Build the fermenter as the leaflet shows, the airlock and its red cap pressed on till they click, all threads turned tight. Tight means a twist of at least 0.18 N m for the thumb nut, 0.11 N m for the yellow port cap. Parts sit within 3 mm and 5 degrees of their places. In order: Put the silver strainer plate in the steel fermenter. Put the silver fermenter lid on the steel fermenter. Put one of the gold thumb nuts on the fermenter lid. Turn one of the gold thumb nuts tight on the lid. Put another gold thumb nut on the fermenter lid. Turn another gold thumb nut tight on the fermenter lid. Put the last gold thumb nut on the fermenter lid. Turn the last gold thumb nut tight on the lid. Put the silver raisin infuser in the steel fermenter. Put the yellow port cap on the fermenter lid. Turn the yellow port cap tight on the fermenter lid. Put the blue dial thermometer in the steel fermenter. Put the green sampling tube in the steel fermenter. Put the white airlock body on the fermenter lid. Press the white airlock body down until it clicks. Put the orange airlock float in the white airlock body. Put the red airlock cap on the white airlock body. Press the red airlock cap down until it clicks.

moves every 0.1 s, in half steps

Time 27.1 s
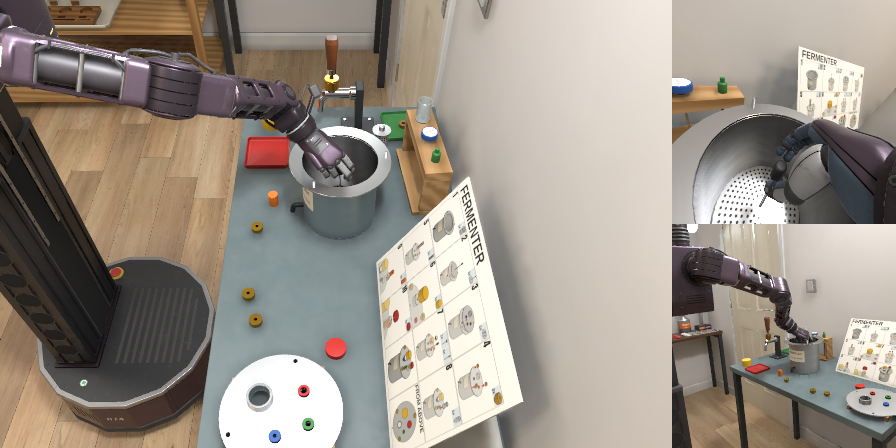C550 R503705464531592524565497424032t513517604i520562605m506562605r491534554l482533548e436629428

R498458501r500500501l501500501
R498464501l501500501
R498472501l500500501
R496482502l500500501
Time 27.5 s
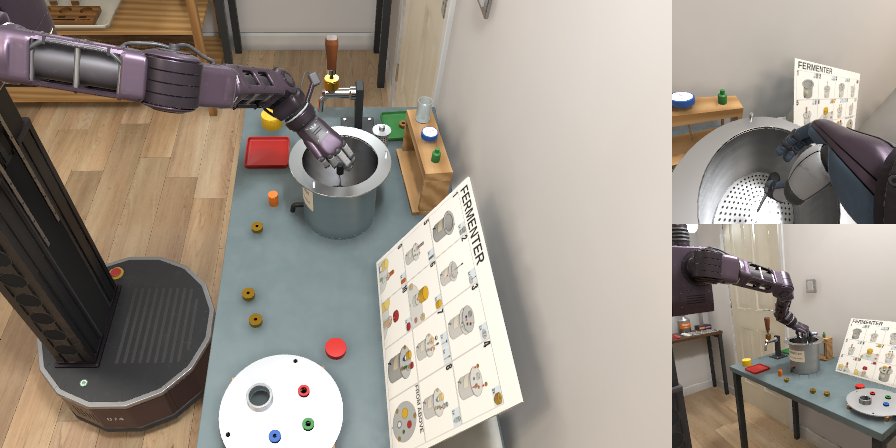C550 R503698464531592523565497424032t513517604i520562605m506562605r491534555l482533549e437624426

Rl500500501
hold
R499498503
hold
hold
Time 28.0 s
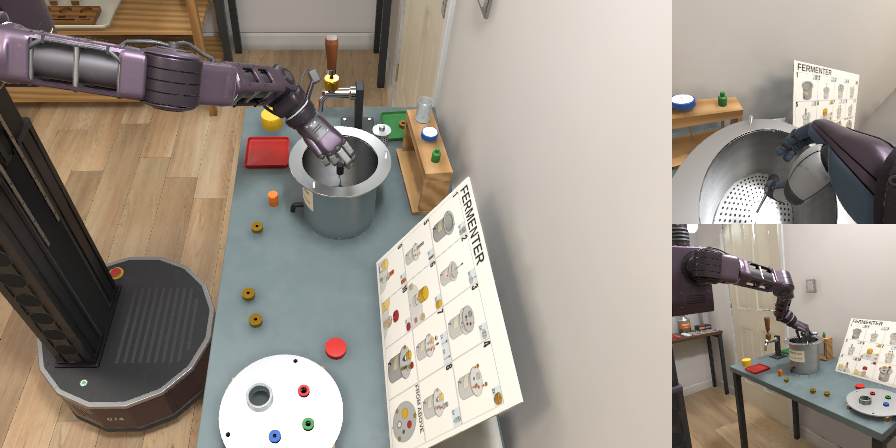C550 R503697464531592523565497424032t513517604i520562605m506562605r491534555l482533550e438623425

R497476499500498500500t500488500i500512500m500511500
R496454491499496503500t500486500i500514500m500514500
R490438465495494504500
R481444438495492507500
